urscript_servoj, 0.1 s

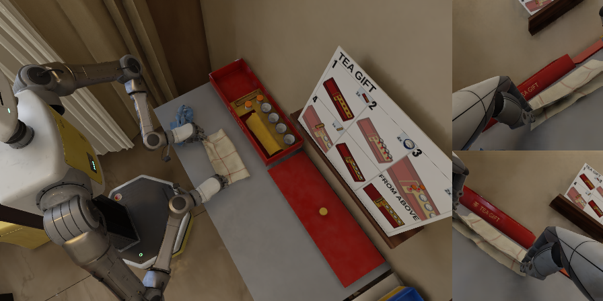R joints -4 44 -47 117 -50 -47 89, 501 -219 26, 57 6 -82, 82 4 57, 0, tips 17 43 134, 20 55 135, 7 49 67, -11 46 61. L joints 47 30 -104 110 -32 -92 115, 519 9 27, 57 -8 -82, -82 6 -57, 0, tips 17 -42 135, 18 -57 136, 7 -48 67, -11 -46 60. Torso joints 759. Base. Camera 402 -562 1169, 14 37 -92, 88 -48 -6
servoj([-0.0682, 0.7759, -0.8286, 2.0377, -0.8650, -0.8155, 1.5516]) # right
rq_move(255) # right
set_thumb([0.017, 0.043, 0.134]) # right
set_index([0.020, 0.055, 0.135]) # right
set_middle([0.007, 0.049, 0.067]) # right
set_ring([-0.011, 0.046, 0.061]) # right
servoj([0.8193, 0.5281, -1.8128, 1.9201, -0.5619, -1.5999, 2.0029]) # left
rq_move(255) # left
set_thumb([0.017, -0.042, 0.135]) # left
set_index([0.018, -0.057, 0.136]) # left
set_middle([0.007, -0.048, 0.067]) # left
set_ring([-0.011, -0.046, 0.060]) # left
set_torso([0.759])
set_base([0.000, 0.000, 0.0000])

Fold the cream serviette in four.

set_thumb([0.018, 0.051, 0.130]) # right
set_index([0.020, 0.049, 0.132]) # right
set_middle([0.007, 0.048, 0.072]) # right
set_ring([-0.011, 0.045, 0.065]) # right
set_thumb([0.018, -0.052, 0.131]) # left
set_index([0.019, -0.048, 0.132]) # left
set_middle([0.007, -0.047, 0.073]) # left
set_ring([-0.011, -0.044, 0.065]) # left
set_base([0.000, 0.000, 0.0001])
